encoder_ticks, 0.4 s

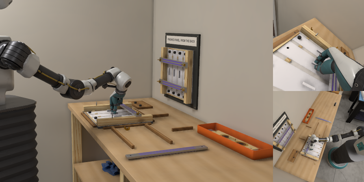R joints 55 2 51 35 -86 -59, 647 -151 30, -1 2 -100, 48 88 2, 1, tips 15 40 125, 24 56 126, 6 56 126, -10 43 56, -22 42 51. Torso joints 356. Base. Camera -793 -1505 509, 76 63 -18, 64 -77 1
2673,2071,2630,2444,1070,1376,1,15,40,125,24,56,126,6,56,126,-10,43,56,-22,42,51,356,0,0,2048

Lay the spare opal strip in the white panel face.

2673,2072,2628,2444,1072,1374,4,15,37,125,23,58,126,6,58,126,-10,43,56,-22,42,51,356,0,0,2048
